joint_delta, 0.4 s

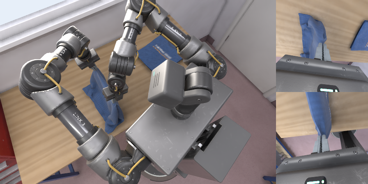R joints 116 -6 -95 121 -61 6 57, 337 82 267, 6 23 -97, -26 -93 -24, 4. L joints 117 2 -120 82 -58 33 -22, 562 23 267, -3 -12 -99, -27 -95 13, 3. Torso joints 765. Base. Camera 39 202 1021, 29 -29 -91, -73 -68 -2

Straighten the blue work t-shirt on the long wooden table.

R466512462563488464523496 L444476523495531453535503 B500500500
